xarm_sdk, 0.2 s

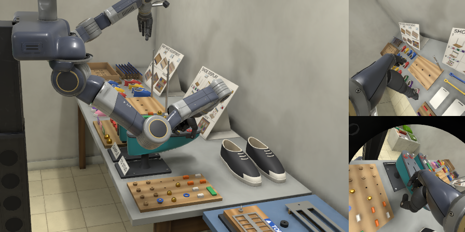R 493 -115 161, -3 3 -100, -65 76 4, 14, tips 17 27 106, 17 67 108, 7 43 74, -10 40 66, -21 39 60. L 540 559 428, -1 0 -100, -34 -94 1, 96, tips 15 12 123, 21 -106 124, 4 -106 125, -13 -107 122, -28 -104 102. Base. Camera -43 -1451 753, 33 88 -33, 94 -33 6
right.set_servo_cartesian([493.3, -115.4, 160.8, 177.5, 0.0, -139.4])
right.set_gripper_position(122)
right.move_thumb(17.2, 26.5, 106.3)
right.move_index(17.4, 67.2, 107.5)
right.move_middle(6.5, 43.3, 74.3)
right.move_ring(-10.0, 40.1, 66.2)
right.move_little(-21.0, 38.9, 59.5)
left.set_servo_cartesian([540.1, 559.5, 428.0, 179.7, 0.3, -20.2])
left.set_gripper_position(850)
left.move_thumb(15.1, 12.0, 123.1)
left.move_index(21.1, -105.7, 124.2)
left.move_middle(4.0, -106.2, 125.3)
left.move_ring(-12.5, -106.9, 121.5)
left.move_little(-28.1, -104.4, 102.2)
base.move(0.0, 0.0, 0.0)

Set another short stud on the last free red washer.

right.set_servo_cartesian([482.0, -142.9, 123.4, 177.1, 0.2, -136.6])
right.set_gripper_position(123)
right.move_thumb(17.3, 26.5, 106.3)
right.move_index(17.0, 66.3, 107.4)
right.move_middle(6.5, 43.4, 74.5)
right.move_little(-21.5, 39.0, 59.1)
left.set_servo_cartesian([539.6, 559.1, 428.5, 179.7, 0.2, -20.2])
